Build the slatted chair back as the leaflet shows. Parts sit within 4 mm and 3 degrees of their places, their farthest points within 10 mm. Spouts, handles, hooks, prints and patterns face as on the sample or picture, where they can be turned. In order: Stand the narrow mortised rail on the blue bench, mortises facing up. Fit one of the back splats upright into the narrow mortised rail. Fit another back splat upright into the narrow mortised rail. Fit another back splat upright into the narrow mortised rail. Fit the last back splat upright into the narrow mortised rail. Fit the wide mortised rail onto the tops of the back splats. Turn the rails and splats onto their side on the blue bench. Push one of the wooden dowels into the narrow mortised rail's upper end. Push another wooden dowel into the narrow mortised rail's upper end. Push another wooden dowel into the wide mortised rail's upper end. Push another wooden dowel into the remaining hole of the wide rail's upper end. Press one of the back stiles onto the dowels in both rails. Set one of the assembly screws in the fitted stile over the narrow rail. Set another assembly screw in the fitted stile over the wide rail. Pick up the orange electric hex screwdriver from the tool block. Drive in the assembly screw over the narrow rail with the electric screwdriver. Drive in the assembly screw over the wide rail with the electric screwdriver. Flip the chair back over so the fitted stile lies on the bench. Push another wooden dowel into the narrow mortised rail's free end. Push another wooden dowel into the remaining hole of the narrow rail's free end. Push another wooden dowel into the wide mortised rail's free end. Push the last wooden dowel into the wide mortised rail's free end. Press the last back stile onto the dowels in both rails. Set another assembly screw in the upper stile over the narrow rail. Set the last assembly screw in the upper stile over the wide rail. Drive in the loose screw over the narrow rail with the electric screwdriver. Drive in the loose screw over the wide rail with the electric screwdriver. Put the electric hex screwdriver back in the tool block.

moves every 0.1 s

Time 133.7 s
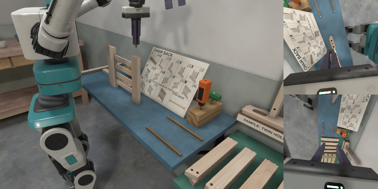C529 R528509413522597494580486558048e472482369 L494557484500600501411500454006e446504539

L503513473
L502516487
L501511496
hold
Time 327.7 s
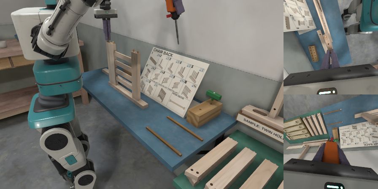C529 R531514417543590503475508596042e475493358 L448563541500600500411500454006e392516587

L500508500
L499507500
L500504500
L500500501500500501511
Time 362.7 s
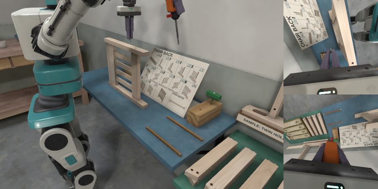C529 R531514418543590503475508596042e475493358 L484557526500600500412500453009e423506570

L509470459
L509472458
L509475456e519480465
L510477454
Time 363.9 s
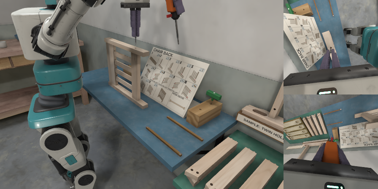C529 R531514418543590503475508596042e475493358 L494546481500600500412500453009e443496534

hold
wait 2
L500503500
L500507500
L500508500
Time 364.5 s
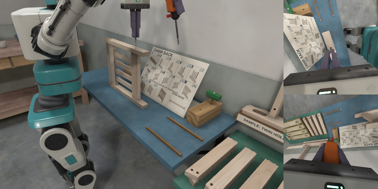C529 R531514417543590503475508596042e475493358 L494547481500600500412500453009e443496534

L499507500
L499507500
L500508500
L500508500
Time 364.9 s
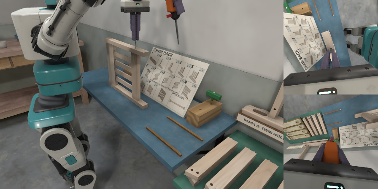C529 R531514417543590503475508596042e475493358 L493551481500600500412500453009e444498535

L500508500
hold
hold
hold
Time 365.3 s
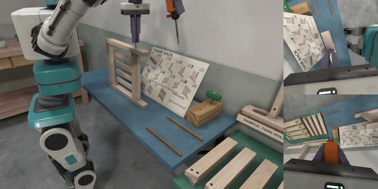C529 R531514417543590503475508596042e475493358 L493553481500600500412500453009e444499536

L500503500
L500506501
L500507501
L500506500500500500512
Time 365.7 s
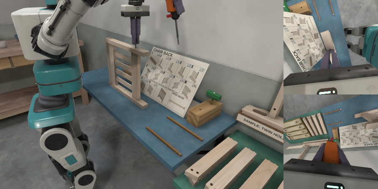C529 R531514418543590503475508596042e475493358 L493555481500600500412500453009e444500537

L500504500
hold
hold
L499498501
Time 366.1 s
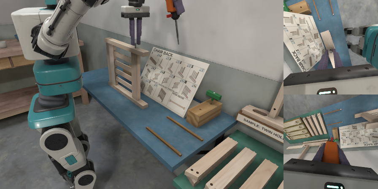C529 R531514418543590503475508596042e475493358 L494556481500600500412500453021e445500537

L499487504
L498476510
L496480527500498500500e487490515
L494491543500497499500
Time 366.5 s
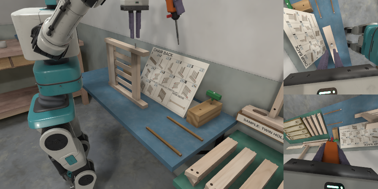C529 R531514417543590503475508596042e475493358 L492549489500600500413500452021e441497540

L493502550500497499500
L493509550500497500500
L493514549501497500500
L493518548501498500500
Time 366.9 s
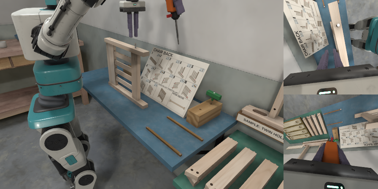C529 R531514417543590503475508596042e475493358 L489553511501600500415501448021e433500557

L494521547500498501500
L494522546500497501500
L493523545500497500500e479513526
L493524545500497500500e478513524
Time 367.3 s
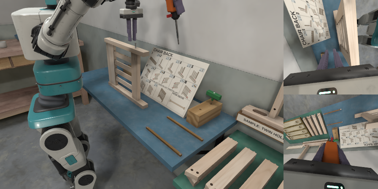C529 R531514418543590503475508596042e475493358 L486563532501600500417501444021e424507570

L493524545500497500500
L493525545501497500500
L494525545501498500500
L494524544500498500500
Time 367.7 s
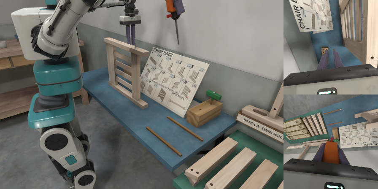C529 R531514417543590503475508596042e475493358 L483574552501600500419501441021e414514579

L493525544500497501500
L493526544500497501500
L493526544500497500500
L493527543e485511508
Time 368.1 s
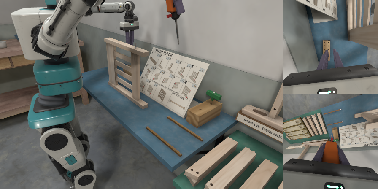C529 R531514418543590503475508596042e475493358 L480586571500600499422499438021e407521584

L493529542501498500500e488510506
L494530541501497500500
L494532539500497500500
L494534537500498499500
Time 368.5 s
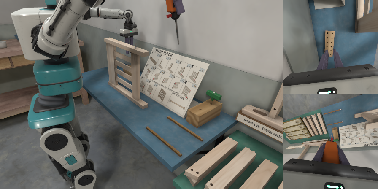C529 R531514417543590503475508596042e475493358 L477600589500600499424499435021e403527586

L494537536501498499500
L495538534501498500500
L496536529501498500500
L498532523
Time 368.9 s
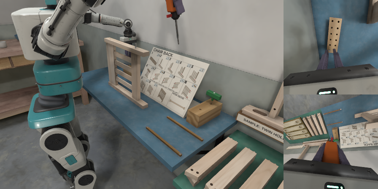C529 R531514418543590503475508596042e475493358 L475616603499600500426499433021e403534586

L499526515
L499519507
L499510502
L500503500500499500500
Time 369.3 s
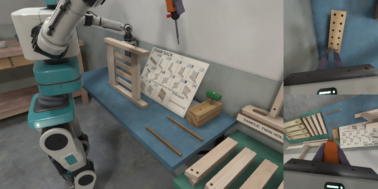C529 R531514418543590503475508596042e475493358 L474623606500600500426500433021e405538586

hold
hold
L500499500
hold
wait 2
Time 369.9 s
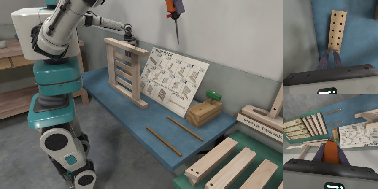C529 R531514418543590503475508596042e475493358 L475623606499600500426500432021e405538586

L500507500
L500513500
L499515500
L500512500500500499500
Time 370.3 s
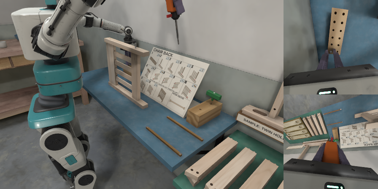C529 R531514418543590503475508596042e475493358 L475628606500600500426500432021e405539586

L500507500
hold
hold
L500500500500500500480
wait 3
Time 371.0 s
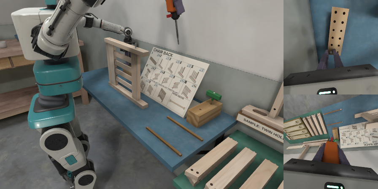C529 R531514418543590503475508596042e475493358 L474629606500600500426500432021e405540586

hold
hold
hold
hold
L500485500
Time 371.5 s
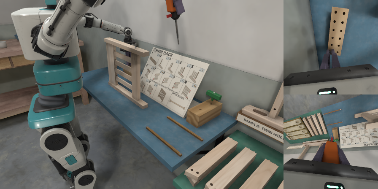C529 R531514417543590503475508596042e475493358 L475629606500600500426500432009e405540586

L500470500e496483503
L499462500e495481502
L498462498
L496463490
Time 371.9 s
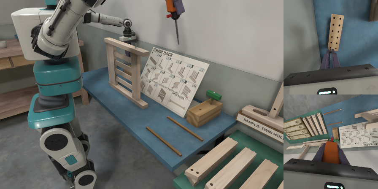C529 R531514417543590503475508596042e475493358 L474612605501600500426501432009e402533587

L494463482
L491461474499500500500
L490459468499500499500
L490458465
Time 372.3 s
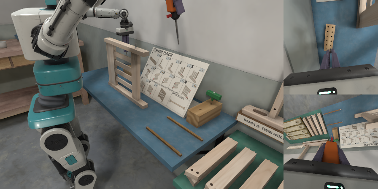C529 R531514418543590503475508596042e475493358 L471595593502600500426502432009e395527588

L491459465499500500500
L492460464499500500500
L492460464500500499500
L493460463e499483497
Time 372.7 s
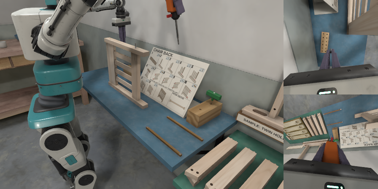C529 R531514418543590503475508596042e475493358 L467577577504600501427503432009e391522588

L494460463
L494461463
L494461463500500500500
L493462462
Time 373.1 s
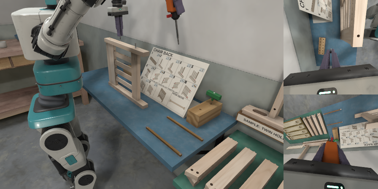C529 R531514418543590503475508596042e475493358 L465559561504600501427504432009e394514586

L491463461500500501500
L487466460500500502500e510477489
L484470459e505473487
L480479461499500502500e500475488
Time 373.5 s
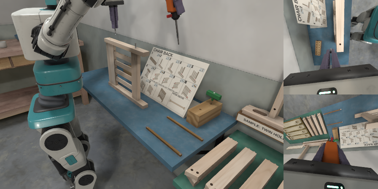C529 R532514417542590503475508596042e475493358 L459545543503600502426503432009e397504581

L478488465499500503500e499482492
L484500477e499493497
L492509488499500501500
L496509496
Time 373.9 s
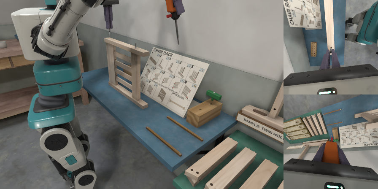C529 R531514417543590503475508596042e475493358 L453545534500600501426501432009e397500579

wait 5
L500500500
hold
hold
L500503501
